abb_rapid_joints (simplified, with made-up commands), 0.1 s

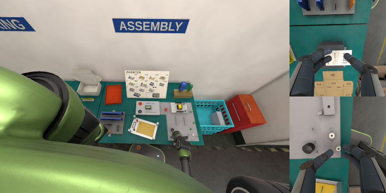R joints -12 -28 96 15 -30 158, 299 -161 35, 0 0 -100, -92 -39 0, 21, tips 0 -20 145, 12 19 147, -12 19 147. L joints 75 10 81 -37 -108 -68, 125 635 150, 0 0 -100, -97 -23 0, 29, tips 0 24 145, 12 -22 146, -12 -22 146. Torso joints 810. Base. Camera 92 25 1015, 45 17 -87, 36 -93 0
T_ROB_R: MoveAbsJ [-11.5,-28.4,96.4,15.2,-29.6,157.6], v10, fine, tool0;
T_ROB_R: g_MoveTo 21.3;
T_ROB_R: Set_thumb [0.0,-19.7,145.2];
T_ROB_R: Set_index [11.5,18.8,146.7];
T_ROB_R: Set_middle [-11.5,18.6,146.7];
T_ROB_L: MoveAbsJ [75.3,9.9,80.9,-36.7,-108.3,-68.4], v10, fine, tool0;
T_ROB_L: g_MoveTo 29.2;
T_ROB_L: Set_thumb [0.0,24.0,145.5];
T_ROB_L: Set_index [11.5,-22.3,146.1];
T_ROB_L: Set_middle [-11.5,-22.3,146.1];
Set_torso [810.4];
Set_base [0.0,0.0,0.0];

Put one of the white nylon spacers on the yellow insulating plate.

T_ROB_R: MoveAbsJ [-11.4,-27.4,93.1,16.4,-27.5,156.1], v150, fine, tool0;
T_ROB_R: g_MoveTo 18.4;
T_ROB_R: Set_thumb [0.0,-18.7,145.2];
T_ROB_R: Set_index [11.5,17.8,146.7];
T_ROB_R: Set_middle [-11.5,17.6,146.8];
T_ROB_L: g_MoveTo 29.6;
T_ROB_L: Set_thumb [0.0,24.3,145.5];
T_ROB_L: Set_index [11.5,-22.6,146.2];
T_ROB_L: Set_middle [-11.5,-22.6,146.2];
Set_base [0.1,0.1,0.0];
